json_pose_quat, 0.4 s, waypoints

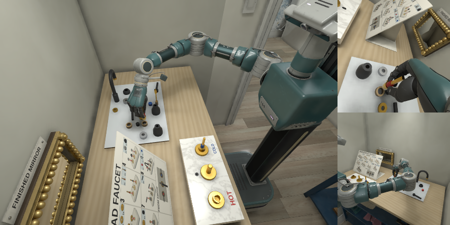R 636 -116 100, 0 0 -100, 42 91 0, 6, tips 15 34 124, 24 58 126, 6 53 124, -10 42 60, -22 40 54. Base. Camera 566 456 717, -7 -67 -74, -99 12 -2
{"arm": {"position": [0.636, -0.116, 0.100], "rotation": [0.000, -0.215, -0.977, -0.002], "gripper": 0.006, "thumb": [0.015, 0.034, 0.124], "index": [0.024, 0.058, 0.126], "middle": [0.006, 0.053, 0.124], "ring": [-0.010, 0.042, 0.060], "little": [-0.022, 0.040, 0.054]}, "base": [0.000, 0.000, 0.000]}

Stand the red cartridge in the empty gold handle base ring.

{"arm": {"position": [0.592, -0.041, 0.123], "rotation": [-0.004, -0.215, -0.977, -0.002], "gripper": 0.000, "thumb": [0.016, 0.041, 0.122], "index": [0.023, 0.053, 0.124], "ring": [-0.010, 0.042, 0.058], "little": [-0.021, 0.041, 0.054]}, "base": [0.000, 0.000, 0.001]}
